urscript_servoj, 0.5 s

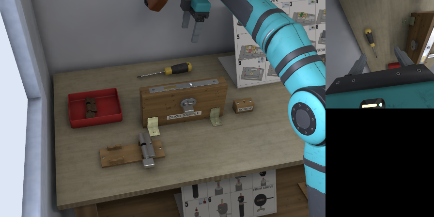R joints 35 23 59 8 96 -82, 750 -450 198, 9 10 -99, -74 67 0, 80. Base. Camera 307 473 800, 37 -64 -68, -86 -52 2
servoj([0.6149, 0.4080, 1.0311, 0.1328, 1.6829, -1.4382])
rq_move(70)
set_base([0.000, 0.000, 0.0000])

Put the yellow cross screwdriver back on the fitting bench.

halt
